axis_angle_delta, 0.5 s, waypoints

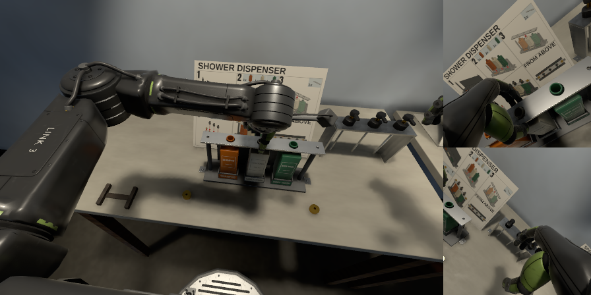R 401 -384 306, -1 0 -100, 99 17 -1, 64, tips 15 7 124, 24 86 126, 6 86 126, -10 40 66, -21 39 59. L 460 -57 173, 0 1 -100, -100 0 0, 37, tips 15 -20 124, 24 -72 125, 6 -72 125, -10 -43 56, -22 -42 51. Base. Head 7 50. Camera 99 6 568, 64 8 -77, 12 -99 0

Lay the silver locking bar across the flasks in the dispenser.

right position: 0.0 0.0 0.0; rotation: -0.47 -0.88 0.01 0.1; gripper: 6.4; thumb: 0.0 0.1 0.0; index: 0.0 0.1 0.0; middle: 0.0 0.1 0.0; ring: 0.0 0.0 -0.1; little: 0.0 0.0 -0.1
left position: 0.0 0.0 -0.8; gripper: 2.2; thumb: 0.2 -1.9 -0.5; index: -0.1 1.0 -0.2; middle: -0.1 0.9 -0.2; ring: 0.0 0.1 0.0; little: 0.0 0.0 0.0
base: 0.0 0.0 0.0
